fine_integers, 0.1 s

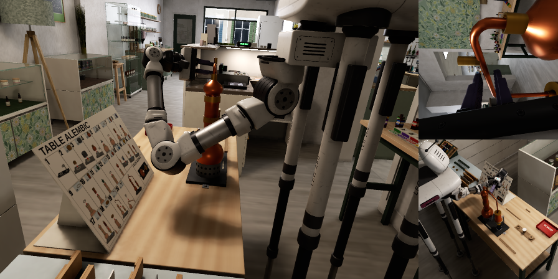R 440 -238 404, -91 -39 -12, 0 30 -95, 20. Base. Camera 387 799 511, 4 -94 -35, -100 -7 6
44047,-23849,40392,-8019,-16820,12355,1997,0,0,0

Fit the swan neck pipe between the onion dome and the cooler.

44049,-23842,40438,-8044,-16830,12349,2979,-8,-14,-1
